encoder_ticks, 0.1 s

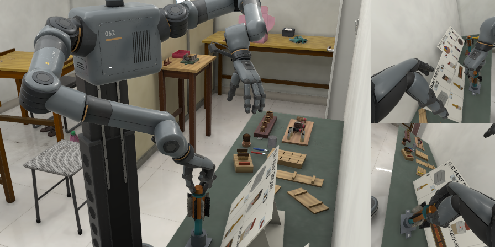R joints 60 48 -83 101 85 -36 -24, 508 -9 223, 0 -1 -100, 11 99 -1, 20, tips 16 28 123, 25 64 124, 6 64 125, -14 43 57. L joints 61 100 -65 126 -99 42 -137, 472 192 434, -3 -16 -99, -98 18 0, 96, tips 17 13 122, 29 -106 123, 6 -107 125, -18 -107 121. Torso joints 869. Base. Camera 1329 -672 885, -73 55 -39, 61 80 -1
2734,2589,1105,3199,3014,1638,1770,20,16,28,123,25,64,124,6,64,125,-14,43,57,2744,3190,1312,3486,923,2531,489,96,17,13,122,29,-106,123,6,-107,125,-18,-107,121,869,0,0,2048

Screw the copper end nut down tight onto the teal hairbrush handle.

2636,2604,1139,3265,2667,1643,2175,5,17,39,120,25,58,123,6,58,122,-13,42,57,2745,3190,1313,3487,923,2533,490,96,17,13,122,29,-106,124,6,-107,125,-18,-107,121,868,0,0,2048
